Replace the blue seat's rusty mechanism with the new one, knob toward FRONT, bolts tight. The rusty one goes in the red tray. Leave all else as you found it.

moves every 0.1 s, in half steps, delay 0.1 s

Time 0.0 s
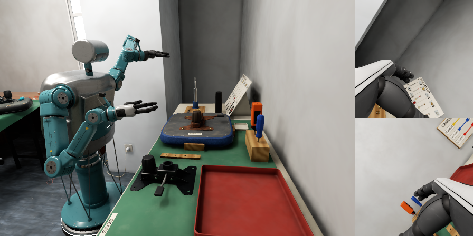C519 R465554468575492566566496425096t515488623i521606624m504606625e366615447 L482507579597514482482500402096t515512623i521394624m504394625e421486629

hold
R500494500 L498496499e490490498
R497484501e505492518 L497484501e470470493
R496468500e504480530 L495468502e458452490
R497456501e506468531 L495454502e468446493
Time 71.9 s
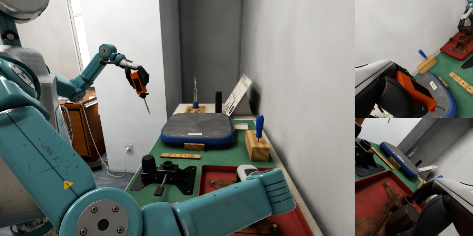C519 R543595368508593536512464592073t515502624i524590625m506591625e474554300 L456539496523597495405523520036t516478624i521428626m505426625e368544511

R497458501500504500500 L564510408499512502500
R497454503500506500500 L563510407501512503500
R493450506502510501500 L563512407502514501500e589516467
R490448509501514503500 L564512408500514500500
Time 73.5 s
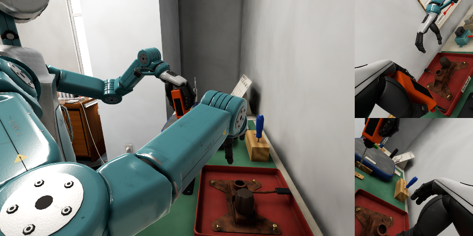C519 R536563374517594530546465582073t515502624i524590625m506591625e472536285 L502549429515599492415517549036t516478624i521427626m505426625e424542481

hold
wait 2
R500502500
hold
hold
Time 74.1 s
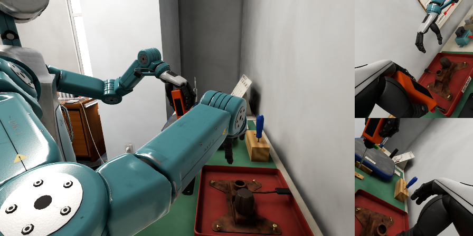C519 R536563374517594530545465582073t515502624i524590625m506591625e472536285 L502549430515598491415517549036t516478624i521427626m505426625e424542481

hold
B501501500
B502505499
B504511498
B507517496
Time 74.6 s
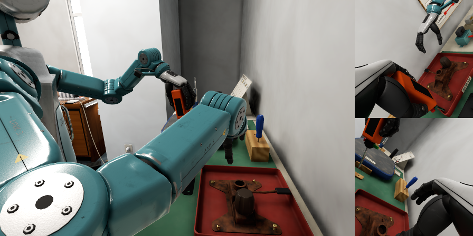C519 R536563375517594530546465582073t515502624i524590625m506591625e472536287 L502549431515599491415517550036t516478624i521427626m505426625e424542483

B510523495
B513528494
B515533494
B516538492
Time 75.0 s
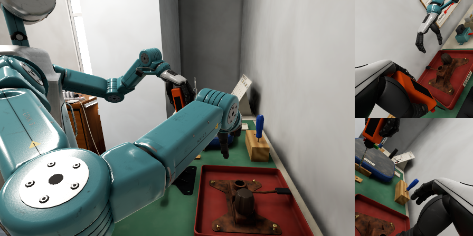C519 R535563386518594530547465581073t515502624i524590625m506591625e469536298 L502549442515598491416517551036t516478624i521427626m505426625e425542496

B518542491
B520546490
Lt502470490 B522550490
B524554489
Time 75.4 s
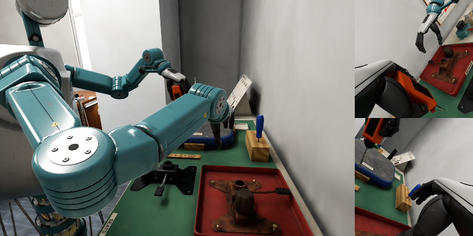C519 R533563403519594529549465580073t515502624i524590625m506591625e465536317 L502549460515598491417517553036t516478624i521427626m505426625e426542516

B526558488
B527560488
B528562487
B528564487
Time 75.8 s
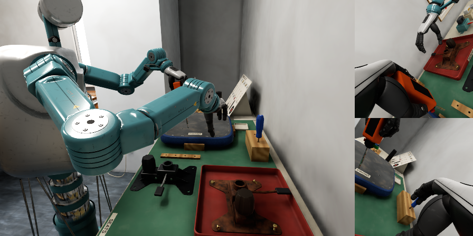C519 R532563423520594529552465578073t515502624i524590625m506591625e461536343 L503549481514598490419517556036t515478624i521427626m505426625e430542543

B529565486
B529566486
B529567486
B529567487
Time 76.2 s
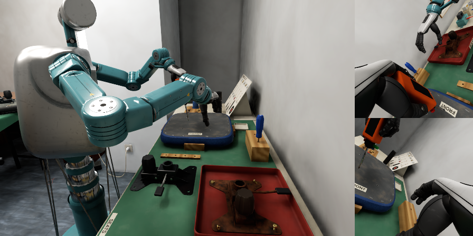C519 R532563448521594528555465576073t515502624i524590625m506591625e457536371 L505549507514598490421517559036t515478624i521427626m505426625e434542572

B530565487
B529564486
B528563486
B527561487
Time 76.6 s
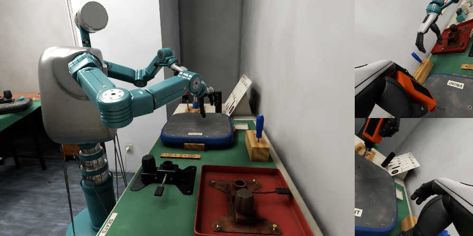C519 R533563475522594527559465573073t515502624i524590625m506591625e455536399 L509549536513598489424517563036t515478624i521427626m505426625e440542601

B526558488
B524555489
B523552490
B521548490
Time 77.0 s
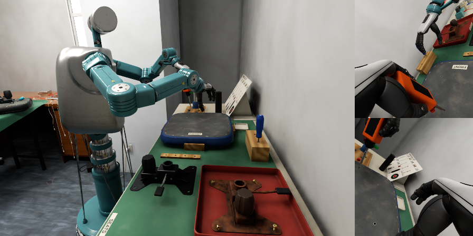C519 R534563494523594526561465571073t515502624i524590625m506591625e454536423 L512549556513598488426517565036t515478624i521427626m505426625e446542625

R500500500 B519544491
B517539492
B515535493
B513530494
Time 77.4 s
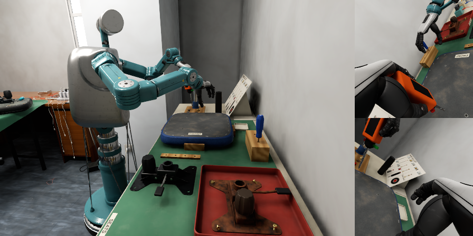C519 R536563511524594525563465570073t515502624i524590625m506591625e453536440 L515549573513598488428517567036t515478624i521427626m505426625e451542643

B511524495
B508518496
B506513497
B503508498
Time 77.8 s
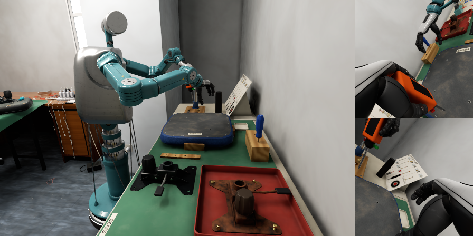C519 R537563519524594525564465569073t515502624i524590625m506591625e454536449 L517549582512598488429517568036t515478624i521427626m505426625e454542651

hold
hold
hold
hold
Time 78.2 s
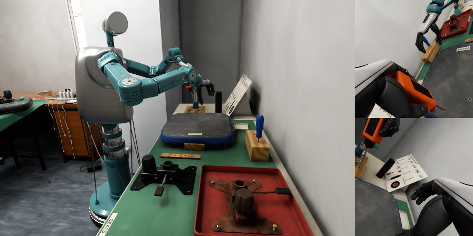C519 R537563520524594525564465569073t515502624i524590625m506591625e453536449 L517549582513598488429517569036t515478624i521427626m505426625e454542652

hold
Re499506502
Re499532513
Re499550522
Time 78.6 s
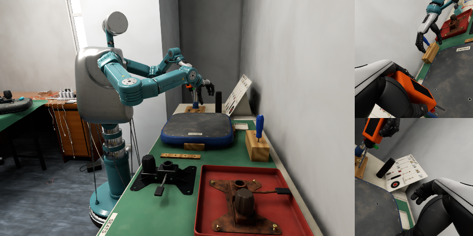C519 R537563520524594525564465569073t515502624i524590625m506591625e453539450 L517549582513598488429517569036t515478624i521427626m505426625e454542652

R500500500e500560530
Re501564538
Re503564543
Re504562550
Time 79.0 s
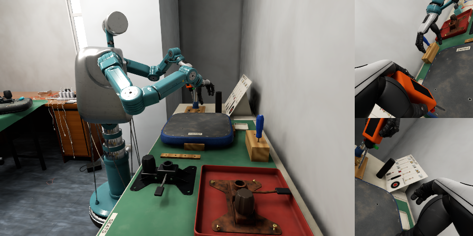C519 R537563520524594525564465569073t515502624i524590625m506591625e453552458 L517549583513598488429517569036t515478624i521427626m505426625e454542652

Re506560555
R500500500e508556560
Re507540549
hold
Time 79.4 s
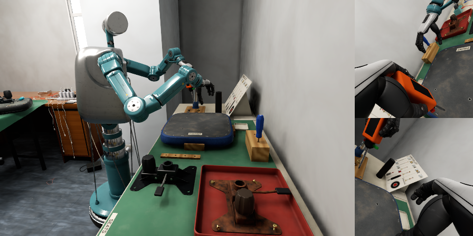C519 R537563520524594526564465569073t515502624i524590625m506591625e454563469 L517549583512598488429517568036t515478624i521427626m505426625e454542652

hold
hold
hold
R486502483500506500500i500501500
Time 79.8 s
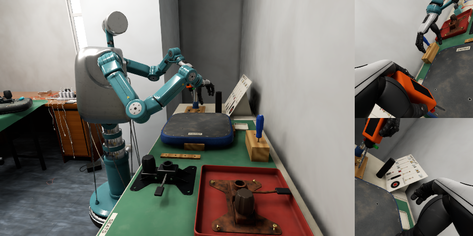C519 R537563520524594525564465569073t515502624i524590625m506591625e454563469 L517549583512598488429517569036t515478624i521427626m505426625e454542652

R469504460500512500500t500499500i500502500m500501500
R454508440500518500500
R446510430500524500500e423518472
R439512421500526500500e413522479
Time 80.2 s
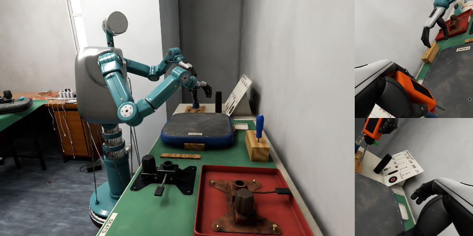C519 R529564509528594522572465560075t515502624i524592625m506592625e442566464 L517549582512598488429517569036t515478624i521427626m505426625e454542652

R435512415499528502500e408520486
R433512414499528502500e408518495
R433512414499528502500
R434514412499528502500
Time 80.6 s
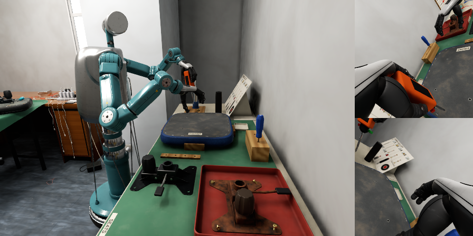C519 R515567491531594516583465544075t515502624i524592625m506592625e423570462 L517549583512598488429517569036t515478624i521427626m505426625e454542652

R434514412499528502500
R434514412499528502500 Lt504470490
R433514414499528502500
R433514414500528500500
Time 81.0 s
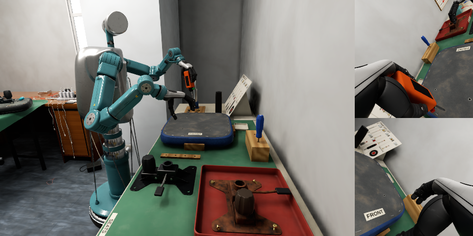C519 R501569472534594510590465527075t515502624i524592625m506592625e406572466 L517549583512598488429517569036t516478624i521427626m505426625e454542652

R434514412500530500500
R436516413499528502500
R435518415499528502500e455504528
R435524415499526502500e460504531
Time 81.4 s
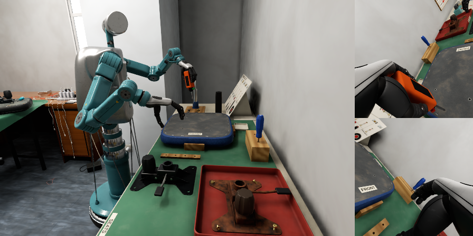C519 R488573453535594503593465508075t515502624i524592625m506592625e393573472 L517549583512598488429517569036t516478624i521427626m505426625e454542652

R437530415499524502500
R440536419500522500500
R442538422500520500500
R448536434499516502500
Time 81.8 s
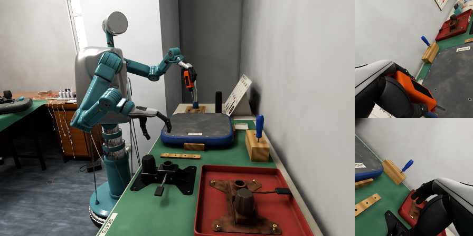C519 R475580436535594498593465492075t515502624i524592625m506592625e386573477 L517549583513598488429517569036t516478624i521427626m505426625e454542652

R459530445499514502500
R468524458500512500500
R475516467500510500500
R486510483
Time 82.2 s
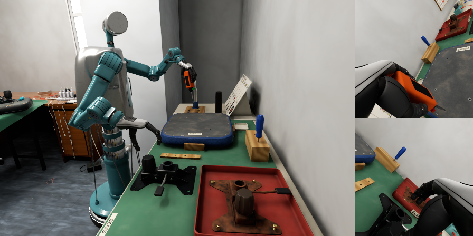C519 R468585426534594495593465484075t515502624i524592625m506592625e384573479 L517549583512598488429517568036t516478624i521427626m505426625e454542652

hold
hold
R500500500
R500504500
R502520501
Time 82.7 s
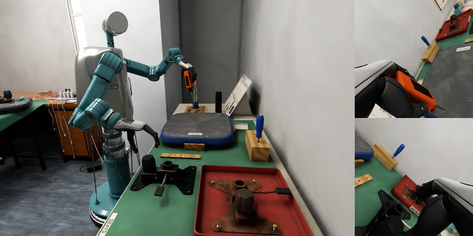C519 R467586425534594494593466484075t515502624i524592625m506592625e384573479 L517549583513598488429517569036t516478624i521427626m505426625e454542652

R505540502
R506554501498498499500
R504558500
R502552501500500500500
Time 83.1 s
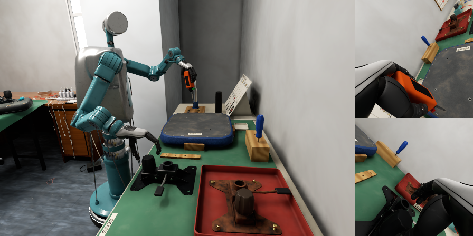C519 R468596425534594494593465485075t515502624i524592625m506592625e385575482 L517549583513598488429517569036t516478624i521427626m505426625e454542652

R500542500
R499534502
R500526500
R500514500
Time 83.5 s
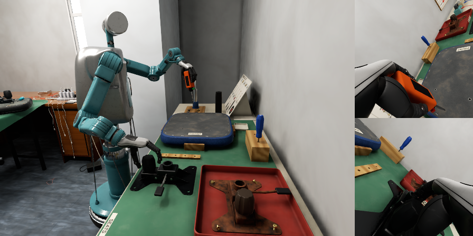C519 R468603425534594494593465484075t515502624i524592625m506592625e386577485 L517549583513598488429517569036t516478624i521427626m505426625e454542652

hold
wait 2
Rt500506500i500493500m500495500
hold
Rt500506500i500493500m500495500
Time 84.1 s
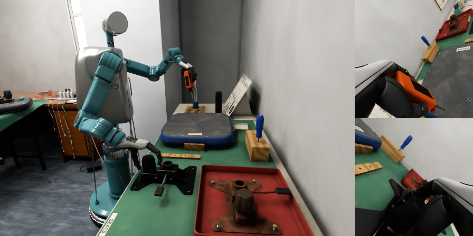C519 R468604425534594494593466484067t515506624i524587625m506588625e386577485 L517549583513598488429517569036t516478624i521427626m505426625e454542652

Rt500506500i500494500m500495500
Rt500505500i500494500m500495500
Rt500501500i500494500m500495500
Rt500499500i500495500m500495500
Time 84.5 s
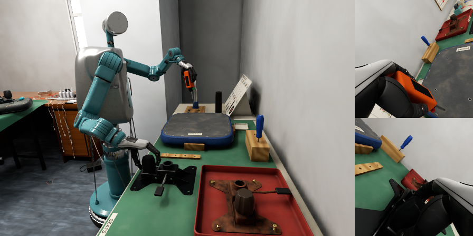C519 R468604425534594494593466484057t515509624i524581625m506583625e386577485 L517549583513598488429517569036t516478624i521427626m505426625e454542652

R500500500i500495500m500495500
Ri500495500m501495500
Ri500501500m501495500
Rm500495500
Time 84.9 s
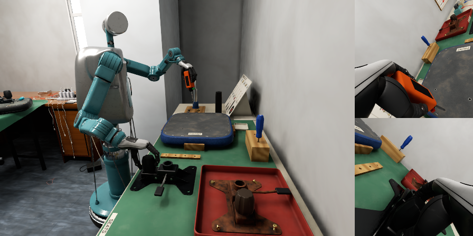C519 R468604425534594494593466484054t515508624i524577625m507576625e386577485 L517549583512598488429517568036t516478624i521427626m505426625e454542652

Rt500503500i499499500m500499500
Rt501514499i499493499m500495498
Rt501525497i499488498m500489496
Rt502532494i499485497m499485495 Lt502470490m500507499
hold
Rt503531494i498483497m499484495
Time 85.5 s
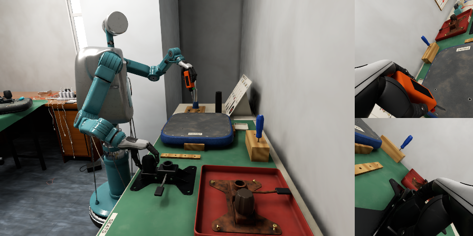C519 R468604425534594494593466484049t515512624i524576625m506575625e386577485 L517549583512598488429517569036t515478624i521427626m505426626e454542652

hold
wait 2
R498492499e504502502
R498484499
R500472500
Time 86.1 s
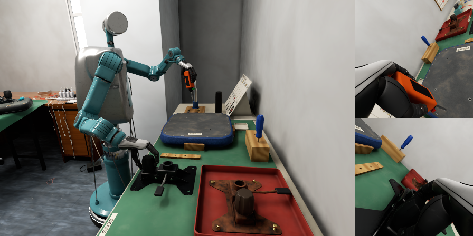C519 R468604425533594494593466484049t515511624i524575625m506575625e387577485 L518549582512598488429517568036t515478624i521427626m505426626e454542652

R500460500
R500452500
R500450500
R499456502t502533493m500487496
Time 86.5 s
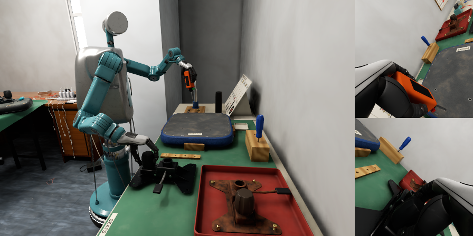C519 R468598425532594494593467484049t515510624i524575626m506573625e385575482 L518549582512598488429517569036t515478624i521427626m505426626e454542652

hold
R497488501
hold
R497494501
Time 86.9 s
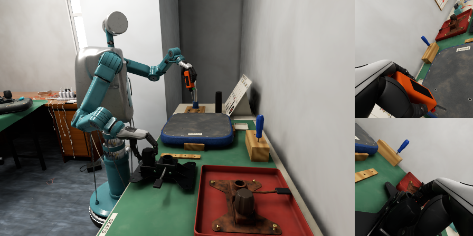C519 R468594425533594494593467484044t514513624i524575626m505569624e385575481 L518549582512598488429517569036t515478624i521427626m505426626e454542652

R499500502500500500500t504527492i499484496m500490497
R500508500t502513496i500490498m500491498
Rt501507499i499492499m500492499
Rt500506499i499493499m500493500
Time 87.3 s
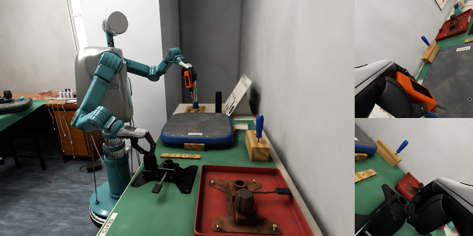C519 R468593425533594494593466484000t517546617i523555622m506554620e385575481 L518549583512598488429517568036t515478624i521427626m505426626e454542652

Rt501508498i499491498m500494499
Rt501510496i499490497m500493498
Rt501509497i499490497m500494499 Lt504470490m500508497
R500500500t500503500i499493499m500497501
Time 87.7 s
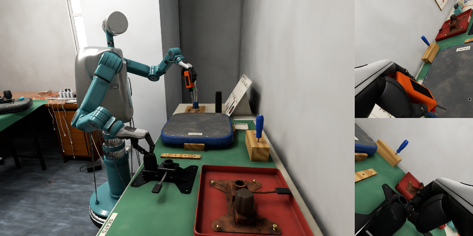C519 R468594425533594494593466484000t517546619i523553623m506550621e385575482 L517549583512598488429517568036t515478624i521427626m505426626e454542652

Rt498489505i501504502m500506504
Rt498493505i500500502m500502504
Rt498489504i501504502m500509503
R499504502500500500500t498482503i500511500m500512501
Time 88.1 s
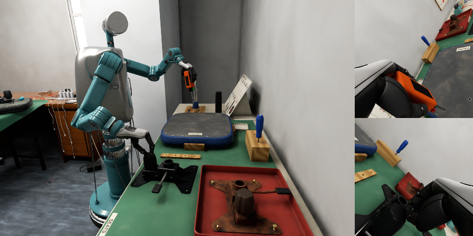C519 R468593425533594494593466484000t516543622i524555626m506553625e385575481 L517549583513598488429517568036t516478624i521427626m504426625e454542652

R498504504t498473502i499511499m500517500
R498504504t499466501i499517499m500516499
R498506505502502501500t500460500i500517500m500518500
R498508505t500455497i500520500m500518500
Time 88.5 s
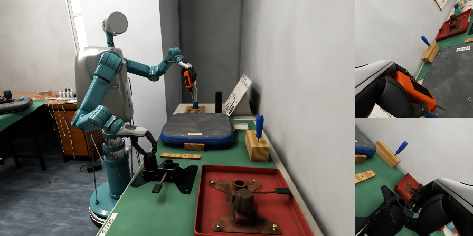C519 R469592426534594493592465484028t515527622i523570625m506572625e385575482 L517549583513598488429517568036t516478624i521427626m504426625e454542652

R500504504500502500500t501468497i500519500m500518500
R502494505498504499500t501496501
R501494507t502509503
R501494507500502500500t499512503
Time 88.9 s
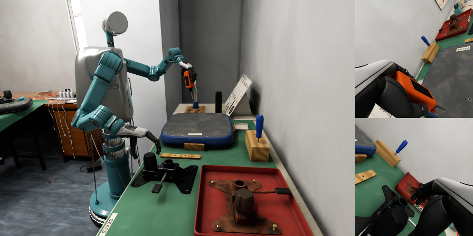C519 R469592427534594493592466482085t516491623i524592626m506592625e385575483 L517549583512598488429517568036t516478624i521427626m504426625e454542652

R501496507500502500500t499507501
R499496506501504498500
R499494506
R500494504500502500500
